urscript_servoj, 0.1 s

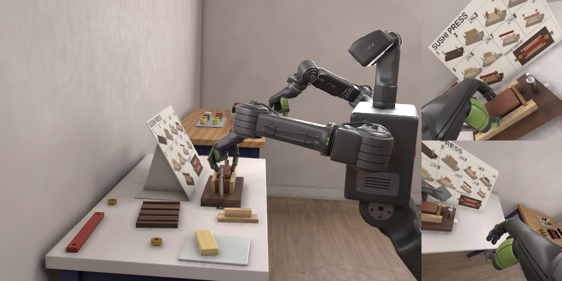R joints 120 80 -89 126 -99 92 -121, 401 -339 234, 1 3 -100, 97 -26 0, 22, tips 15 28 124, 24 65 126, 7 65 125, -10 40 66, -22 39 60. L joints 98 -3 -97 80 62 -89 98, 523 -92 97, 0 0 -100, -97 -25 0, 39, tips 15 -18 125, 23 -73 125, 6 -73 125, -10 -42 58, -22 -42 52. Torso joints 380. Base. Camera 3 1406 528, 35 -91 -21, -93 -36 2
servoj([2.1006, 1.3884, -1.5569, 2.1942, -1.7299, 1.6034, -2.1065]) # right
rq_move(196) # right
set_thumb([0.015, 0.028, 0.124]) # right
set_index([0.024, 0.065, 0.126]) # right
set_middle([0.007, 0.065, 0.125]) # right
set_ring([-0.010, 0.040, 0.066]) # right
set_little([-0.022, 0.039, 0.060]) # right
servoj([1.7049, -0.0440, -1.6853, 1.3907, 1.0844, -1.5514, 1.7066]) # left
rq_move(151) # left
set_thumb([0.015, -0.018, 0.125]) # left
set_index([0.023, -0.073, 0.125]) # left
set_middle([0.006, -0.073, 0.125]) # left
set_ring([-0.010, -0.042, 0.058]) # left
set_little([-0.022, -0.042, 0.052]) # left
set_torso([0.380])
set_base([0.000, 0.000, 0.0000])

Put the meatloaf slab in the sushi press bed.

servoj([2.0986, 1.3908, -1.5584, 2.1973, -1.7323, 1.6009, -2.1054]) # right
set_middle([0.007, 0.066, 0.125]) # right
set_little([-0.021, 0.039, 0.060]) # right
servoj([1.6667, -0.0416, -1.6493, 1.3904, 1.0380, -1.5792, 1.6850]) # left
rq_move(189) # left
set_thumb([0.015, -0.026, 0.124]) # left
set_index([0.024, -0.069, 0.125]) # left
set_middle([0.006, -0.070, 0.125]) # left
set_ring([-0.011, -0.042, 0.058]) # left
set_little([-0.021, -0.042, 0.052]) # left
set_torso([0.381])
set_base([0.000, 0.000, -0.0003])
